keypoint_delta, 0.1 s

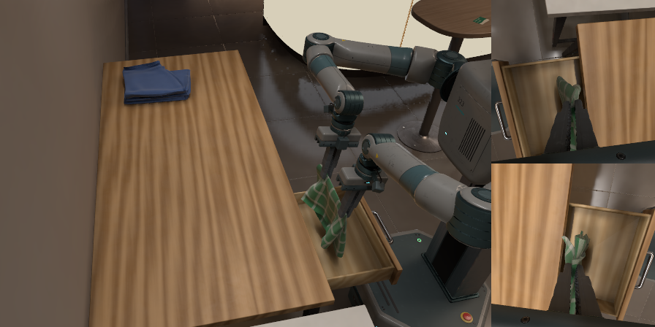R 265 1005 1024, -15 98 -16, 96 18 20, 8. L 299 1006 862, -19 98 -2, -96 -19 -21, 8. Base. Camera 1972, 0 68 73, 100 0 0

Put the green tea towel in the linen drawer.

R501513500504501501495499499 L501513500504501500495499498 B500500500
